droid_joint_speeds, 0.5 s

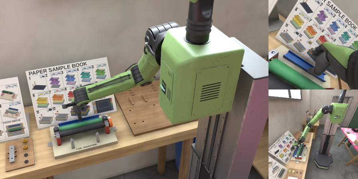R joints -7 40 81 -74 92, 354 -544 79, -1 -4 -100, 5 -100 4, 40, tips 16 19 124, 23 75 126, 6 74 125, -10 40 65. Torso joints 899. Base. Camera 422 636 1052, -24 -78 -58, -95 30 -1

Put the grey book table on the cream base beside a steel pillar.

[-0.07, 0.10, 0.25, -0.23, 0.06, 0.58, 0.000, 0.000, 0.000, 0.000, 0.000, 0.000, 0.000, 0.000, 0.000, 0.000, 0.000, 0.000, 0.000, 0.000, 0.000, 0.000]
